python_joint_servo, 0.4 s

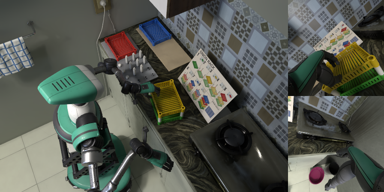R joints 122 106 -77 132 -101 100 -130, 340 -427 1143, 1 1 -100, 86 -51 0, 96, tips 15 -12 123, 21 106 124, 4 106 125, -13 107 122, -28 104 102. L joints 65 29 -62 128 14 -100 65, 482 22 1035, 37 0 -93, -93 6 -37, 31, tips 15 -24 124, 24 -70 125, 6 -70 125, -10 -40 66, -21 -39 59. Torso joints 253. Base. Camera 137 -823 2438, 17 52 -84, 94 -33 -1
right.servo_j([2.124, 1.841, -1.347, 2.301, -1.760, 1.745, -2.261])
right.gripper.move(0.096)
right.move_thumb(0.015, -0.012, 0.123)
right.move_index(0.021, 0.106, 0.124)
right.move_middle(0.004, 0.106, 0.125)
right.move_ring(-0.013, 0.107, 0.122)
right.move_little(-0.028, 0.104, 0.102)
left.servo_j([1.140, 0.512, -1.077, 2.241, 0.252, -1.742, 1.134])
left.gripper.move(0.031)
left.move_thumb(0.015, -0.024, 0.124)
left.move_index(0.024, -0.070, 0.125)
left.move_middle(0.006, -0.070, 0.125)
left.move_ring(-0.010, -0.040, 0.066)
left.move_little(-0.021, -0.039, 0.059)
torso.move(0.253)
base.move(0.000, 0.000, 0.000)

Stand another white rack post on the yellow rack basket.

right.servo_j([2.123, 1.838, -1.348, 2.299, -1.761, 1.745, -2.259])
left.servo_j([1.139, 0.513, -1.076, 2.240, 0.253, -1.739, 1.133])
left.move_thumb(0.015, -0.023, 0.124)
left.move_ring(-0.010, -0.041, 0.066)
left.move_little(-0.021, -0.039, 0.060)
base.move(0.019, -0.064, 0.145)
